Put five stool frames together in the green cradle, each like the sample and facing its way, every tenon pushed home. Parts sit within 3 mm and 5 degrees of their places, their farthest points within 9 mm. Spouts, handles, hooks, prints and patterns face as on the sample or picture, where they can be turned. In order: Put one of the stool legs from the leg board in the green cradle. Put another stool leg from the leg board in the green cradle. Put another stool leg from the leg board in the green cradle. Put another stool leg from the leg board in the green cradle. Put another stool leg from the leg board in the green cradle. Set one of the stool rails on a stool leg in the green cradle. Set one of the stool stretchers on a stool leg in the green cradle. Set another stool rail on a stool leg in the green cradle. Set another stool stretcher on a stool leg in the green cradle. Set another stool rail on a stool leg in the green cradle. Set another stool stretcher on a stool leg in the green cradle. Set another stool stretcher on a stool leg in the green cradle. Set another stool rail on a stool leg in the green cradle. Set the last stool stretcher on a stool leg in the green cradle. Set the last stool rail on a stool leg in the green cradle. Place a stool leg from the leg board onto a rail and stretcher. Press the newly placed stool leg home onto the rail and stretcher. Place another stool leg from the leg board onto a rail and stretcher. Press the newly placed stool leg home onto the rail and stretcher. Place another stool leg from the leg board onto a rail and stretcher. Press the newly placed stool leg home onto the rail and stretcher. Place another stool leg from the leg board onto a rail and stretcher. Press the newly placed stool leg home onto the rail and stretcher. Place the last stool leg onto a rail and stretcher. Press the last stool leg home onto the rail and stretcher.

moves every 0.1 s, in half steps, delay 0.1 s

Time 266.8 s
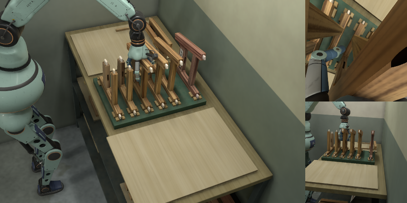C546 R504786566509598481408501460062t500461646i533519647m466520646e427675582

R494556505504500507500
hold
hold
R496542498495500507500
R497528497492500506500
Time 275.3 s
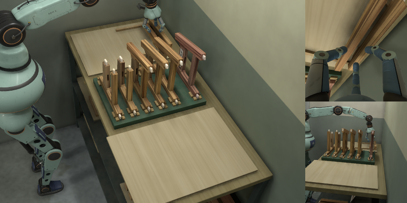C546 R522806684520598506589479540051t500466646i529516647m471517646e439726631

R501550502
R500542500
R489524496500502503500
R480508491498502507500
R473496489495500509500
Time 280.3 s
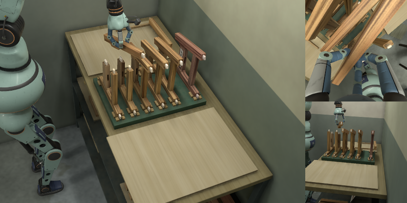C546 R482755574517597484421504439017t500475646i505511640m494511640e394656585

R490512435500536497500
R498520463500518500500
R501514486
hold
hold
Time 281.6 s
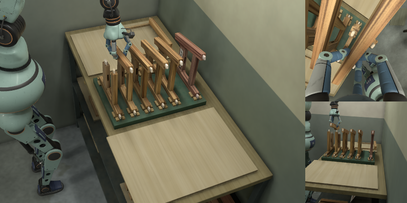C546 R481758563515597481409506459017t500475646i505511640m494511640e395656582

R517524536
R509520521501500502500
R504514505
R503512497
R502512496
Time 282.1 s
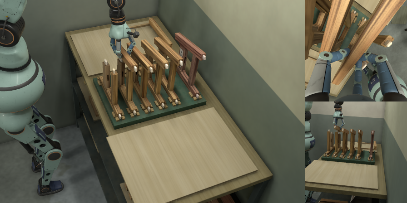C546 R484763570513597480409504459017t500475646i505511640m494511640e401658584

R500510497
R499506498
R499504498
hold
hold
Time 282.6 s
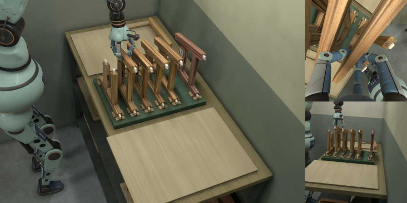C546 R484765569513597481409504459017t500475646i505511640m494511640e402659583

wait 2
Rt500517493i489490492m510490493
Rt500500499i499500500m501500500
Rt500498500i502501500m498501500
R500500497498502501500t500496500i503502500m497502500
R500500497497502503500t500490500i514505502m487505502
R499500498498500504500t500484500i520508504m481508504
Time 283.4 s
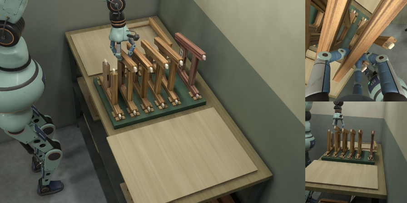C546 R484765569512597480409503460022t500472646i507513641m492513641e402659583

R497500497498500504500t500490500i521506505m480506505
R498502494497502503500t500497500i515503503m485503503
R496518493i509501502m491501502
R495538488m495500501
R500560484i503500500
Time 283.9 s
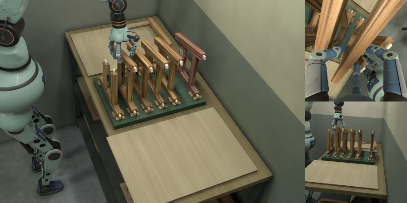C546 R484767568510597478408500460059t500460646i531519646m470519646e403660583

R506572482i502500500m498500500
R510566484
R510552490
R505536496500500500500
R502524499
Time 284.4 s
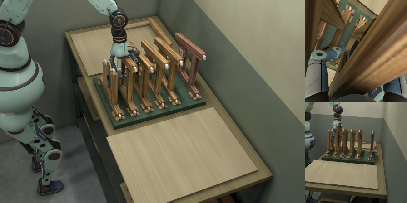C546 R485783564509597478408500461062t500461646i533519646m467519646e413665582

R500522500
R502524499
R502528499
R500530497
R500538497
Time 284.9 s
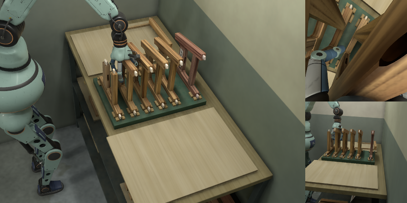C546 R486787564511597479408501460062t500461646i533519646m466519646e416667582

R501544494
R501546494
R501544494
R499534493
R499522493
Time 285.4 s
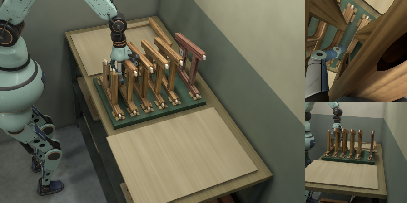C546 R486788564512597480408503460062t500461646i533519646m466519646e416667581

R501508494
R500492497
R494464502
R489436509
R490418519
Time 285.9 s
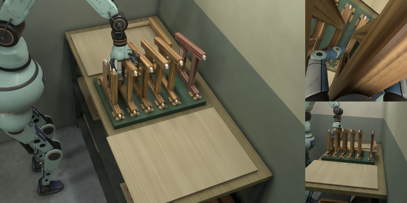C546 R485784564510597478408500460062t500461646i533519646m466519646e413665582

R498416523
R501430520
R500450513
R498474507
hold
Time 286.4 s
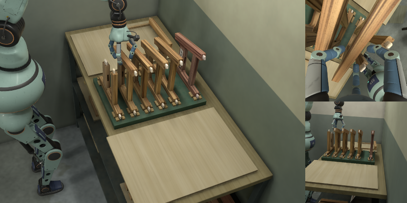C546 R484765569510597478408500460062t500461646i533519646m466519646e403659584

hold
hold
hold
R499482508500498500500
R502468522500492500500
R515472553500472500500
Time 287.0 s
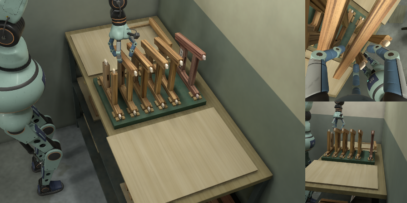C546 R484762570510597478408500460062t500461646i533519646m466519646e401659584

R530486584500450500500i499500500m501500500
R541500606498430504500t500504499i494497499m505497499
R545514614495416507500t500501500i499500500m501500500
R546522615494410508500t500505499i494496499m506497499
R547528617494408508500t500499501i502501501m498501501
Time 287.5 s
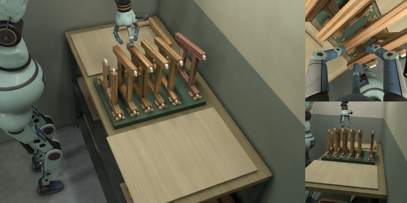C546 R492759593517597483439496421056t500463646i530518646m469518646e404660590

R549532615494410508500
R549536615492410506500
R547538617491410502500t500499500i502501500
R549542618493408501500
R547544617492410499500
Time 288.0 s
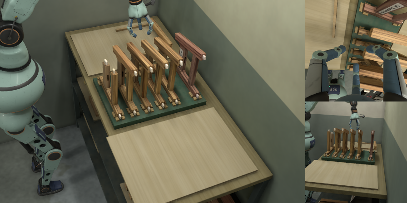C546 R504768624522597491520487403059t500462647i532519647m467519647e417670601

R549548615489410496500
R549548615488410495500
R549552615489408493500
R548554614488410489500
R548556611489412486500
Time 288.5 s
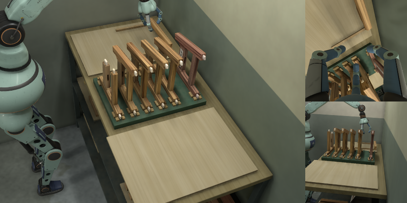C546 R517780656527596501585477452060t500462647i533519647m467519647e429688616

R548558611486412483500
R545560608486416480500
R539560595491432479500
R533558577496450483500
R522546549498470488500
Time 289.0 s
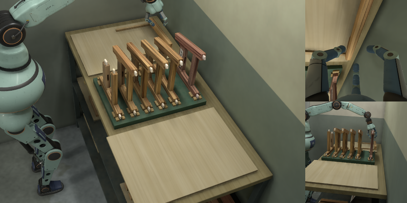C546 R528795686535593513589463526060t500462647i533519647m467519647e437714630

R513536525499486493500
R506520508
hold
hold
hold
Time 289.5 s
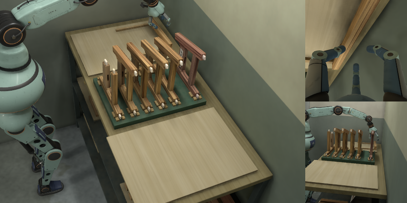C546 R531803693538591517582458538060t500462647i533519647m467519647e438726633

hold
R500514500
R500530500
R502546499
R503552500
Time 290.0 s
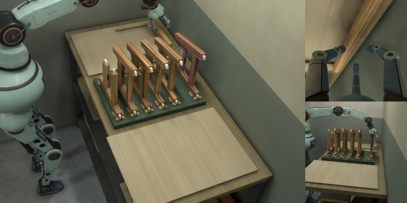C546 R531807693538591517582458538060t500462647i533519647m467519647e439727633

R500548500
R499532498500500503500
R491516495498500504500
R480504491496500508500
R473496489495500512500
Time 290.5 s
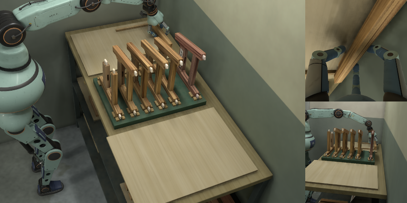C546 R530816692536592516583460539060t500462647i533519647m467519647e439734633

R470496486494500515500
R462498482491500518500
R455498480489500522500
R451498478489500525500
R452498477489500525500
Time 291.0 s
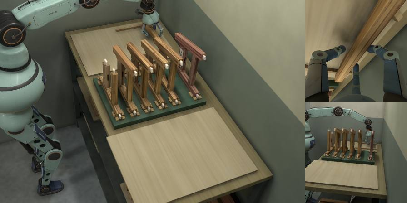C546 R520816687521597509588477541060t500462647i533519647m467519647e439729633

R452496477489500525500
R455494480489500525500
R466496484491500518500
R480500491495500512500
R492504496
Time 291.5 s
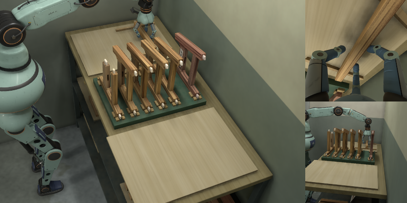C546 R508815682502600501591498542060t500462647i533519647m467519647e439728633

R502510499
R504514502
R504512502
R501508502
hold
